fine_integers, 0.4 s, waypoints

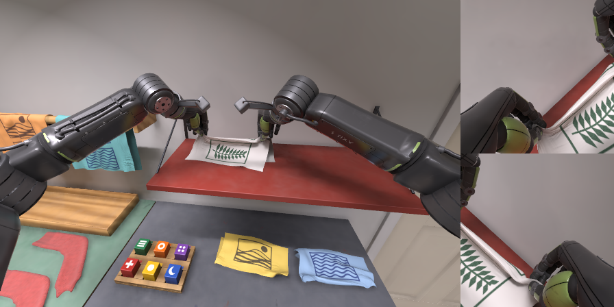R 645 -14 418, 31 7 -95, 93 19 32, 0, tips 16 44 122, 19 58 125, 4 58 124, -13 54 121, -28 55 109. L 644 179 420, 32 -7 -94, -92 20 -33, 0, tips 12 -49 121, 21 -55 126, 3 -54 125, -13 -49 122, -28 -50 109. Base. Head 8 28. Camera 115 14 642, 87 12 -47, 14 -99 0
64459,-1359,41783,18382,22647,3695,0,1578,4426,12156,1942,5777,12477,441,5790,12400,-1265,5363,12118,-2778,5546,10942,64425,17942,41974,-18206,22653,-3780,0,1177,-4862,12077,2106,-5540,12598,339,-5445,12493,-1258,-4873,12151,-2809,-5020,10928,0,0,0,1382,4908

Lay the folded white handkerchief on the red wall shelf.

66693,-1372,40108,18422,22715,3600,0,1896,6511,11099,2001,4267,11883,431,5191,12126,-1262,5398,12152,-2765,5626,10942,66684,17869,40264,-18227,22667,-3727,10,1873,-6792,11000,1962,-3718,11812,446,-4669,12126,-1257,-4932,12149,-2795,-5065,10929,9,14,1,1383,4914
